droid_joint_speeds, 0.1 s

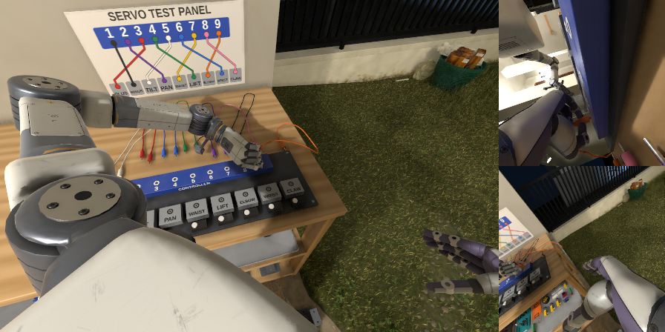R joints 14 67 -25 127 -91 40 -130, 425 -144 107, -21 82 -53, 98 15 -15, 96, tips 15 -12 123, 21 106 124, 4 106 125, -13 107 122, -28 104 102. L joints 67 83 -97 100 -12 53 -5, 467 296 49, 72 -56 -42, 61 80 -2, 0, tips 17 -35 106, 18 -57 108, 6 -45 63, -10 -43 56, -22 -42 51. Torso joints 619. Base. Head 40 50. Camera 108 48 527, 49 41 -77, 64 -77 0

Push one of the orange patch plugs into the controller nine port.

[0.01, 0.00, 0.00, 0.00, -0.01, 0.01, 0.01, 0.00, 0.000, 0.000, 0.000, 0.000, 0.000, 0.000, 0.000, 0.000, 0.000, 0.000, 0.000, 0.000, 0.000, 0.000, 0.000, -0.04, -0.03, -0.01, -0.04, 0.03, 0.00, -0.06, 1.00, 0.000, 0.000, 0.000, 0.000, 0.000, 0.000, 0.000, 0.000, 0.000, 0.000, 0.000, 0.000, 0.000, 0.000, 0.000, -0.001, 0.000, 0.000, 0.00, 0.00, 0.00]
